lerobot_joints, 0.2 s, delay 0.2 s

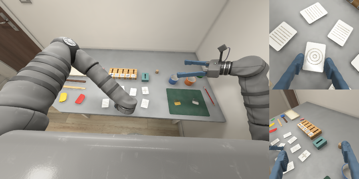R joints 6 49 9 118 -109 84 -57, 496 -264 260, 44 76 -47, 84 -54 -7, 124. L joints 88 10 -133 126 -164 107 130, 377 121 20, 43 31 -85, 58 -81 0, 48. Camera 89 3 653, 54 2 -84, 4 -100 0
{"right_j1.pos": 6.3, "right_j2.pos": 48.6, "right_j3.pos": 9.1, "right_j4.pos": 118.2, "right_j5.pos": -109.0, "right_j6.pos": 84.4, "right_j7.pos": -57.0, "right_grip.pos": 100, "left_j1.pos": 88.2, "left_j2.pos": 10.2, "left_j3.pos": -132.5, "left_j4.pos": 125.5, "left_j5.pos": -163.7, "left_j6.pos": 106.7, "left_j7.pos": 129.6, "left_grip.pos": 39}

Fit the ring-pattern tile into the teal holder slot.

{"right_j1.pos": 6.3, "right_j2.pos": 48.6, "right_j3.pos": 9.1, "right_j4.pos": 118.3, "right_j5.pos": -109.1, "right_j6.pos": 84.4, "right_j7.pos": -57.0, "right_grip.pos": 100, "left_j1.pos": 90.6, "left_j2.pos": 10.9, "left_j3.pos": -130.8, "left_j4.pos": 127.3, "left_j5.pos": -161.8, "left_j6.pos": 107.5, "left_j7.pos": 128.5, "left_grip.pos": 31}
